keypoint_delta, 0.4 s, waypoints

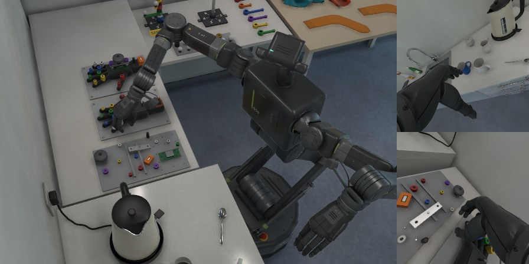R -250 1322 1067, -3 100 -4, -80 -5 -60, 34, tips 15 22 124, 24 72 126, 6 71 125, -10 40 65, -21 39 58. L 356 1050 480, 0 100 0, 83 0 55, 96, tips 15 12 123, 21 -106 124, 4 -106 125, -13 -107 122, -28 -104 102. Base. Camera 2250, 3 78 62, 100 -4 0

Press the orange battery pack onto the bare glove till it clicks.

R530500458513500490488500517t500499500i500500500m500500500r500500501l500500501 L500500500
